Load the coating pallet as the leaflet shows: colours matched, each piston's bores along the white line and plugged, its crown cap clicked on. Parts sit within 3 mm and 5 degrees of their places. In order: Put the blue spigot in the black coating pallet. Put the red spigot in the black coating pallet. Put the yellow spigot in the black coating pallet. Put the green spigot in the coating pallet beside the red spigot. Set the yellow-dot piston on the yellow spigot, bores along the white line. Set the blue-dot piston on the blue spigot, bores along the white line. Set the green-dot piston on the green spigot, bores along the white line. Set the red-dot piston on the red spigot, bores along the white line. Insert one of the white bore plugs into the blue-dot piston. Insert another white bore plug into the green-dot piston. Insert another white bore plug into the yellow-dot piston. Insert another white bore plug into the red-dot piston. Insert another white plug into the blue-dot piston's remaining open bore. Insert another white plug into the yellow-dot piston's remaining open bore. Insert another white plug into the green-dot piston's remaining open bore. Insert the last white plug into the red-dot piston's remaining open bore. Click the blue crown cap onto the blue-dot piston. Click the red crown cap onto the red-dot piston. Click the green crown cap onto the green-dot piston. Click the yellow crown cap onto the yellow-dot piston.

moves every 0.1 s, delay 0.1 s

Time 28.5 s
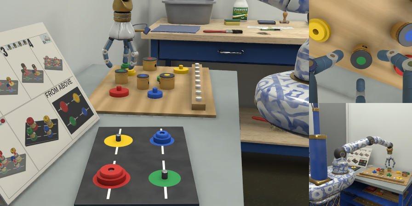C521 R469584571495600503480502402069t500457646i536521646m463521646e543506531

B502468500
B502459500
B502454500
B502455500
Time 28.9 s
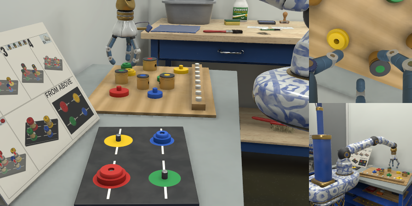C521 R471584585495600503480502402069t500457646i536521646m463521646e544506543

B502462500
B501473500
B501486500
hold
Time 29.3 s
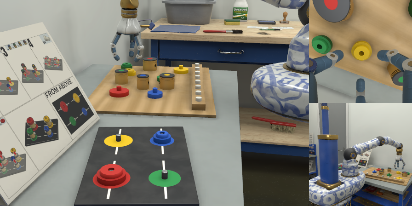C521 R473584599495600502480501402069t500457646i536521646m463521646e547506559

hold
hold
hold
R500507499499500498500
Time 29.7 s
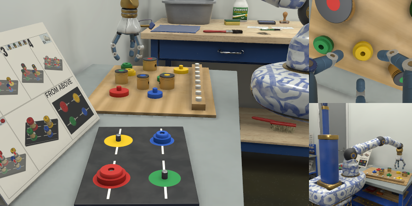C521 R473584599495600503480502402069t500457646i536521646m463521646e547506560

R500515498498500497500
R500519499498500497500
R501518499499500498500
R501511499
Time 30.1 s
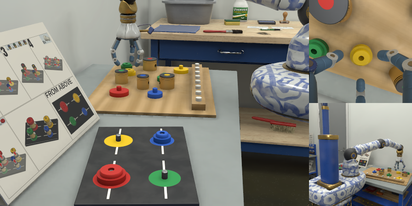C521 R473590598499600500480500402069t500457646i536521646m463521646e545513560

R500504500
hold
hold
R500500500
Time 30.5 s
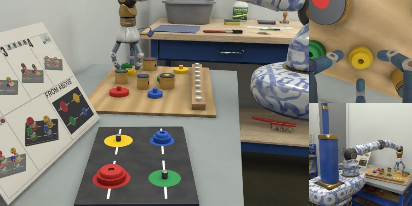C521 R473592598500600500480500402069t500457646i536521646m463521646e544515560

R500502500
R500504500499500499500
R500505500
R500506499
R500505500
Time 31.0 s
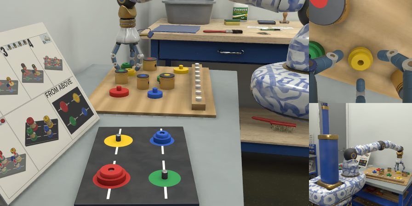C521 R473593598501600499480500402069t500457646i536521646m463521646e544517560

R500505500
R500505500
R500506500
R500506500
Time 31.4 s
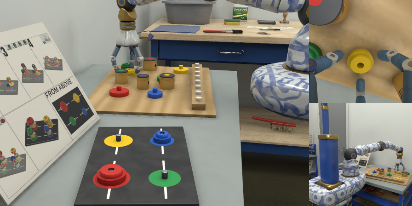C521 R473596598500600499480500402069t500457646i536521646m463521646e544518560

R500506500
R500505500
R500505500
R500500500m499500500
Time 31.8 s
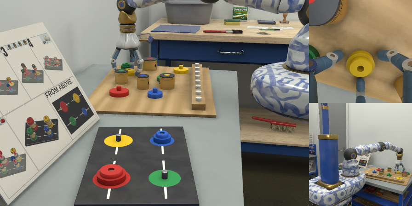C521 R473598598500600499480500402069t500457646i536521646m463521646e543520561

hold
hold
hold
hold
hold
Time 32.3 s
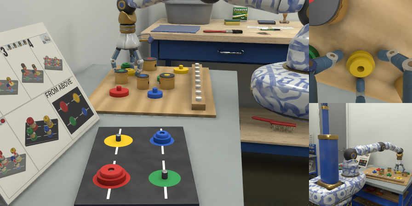C521 R473598598500600499480500402069t500457646i536521646m463521646e543520561

hold
Rt500505500i496498500m504498500
hold
Rt500505500m504498500
Rt500505500i496498500m504498500
Rt500505500i497498500m504498500
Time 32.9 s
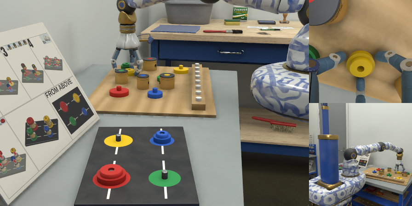C521 R473598598500600499480500402061t500463646i533519646m466520646e543520561

Rt500505500i497498500m504498500
Rt500505500i497498500m504498500
Rt500505500i497498500m504498500
Rt500505500i497498500m504498500
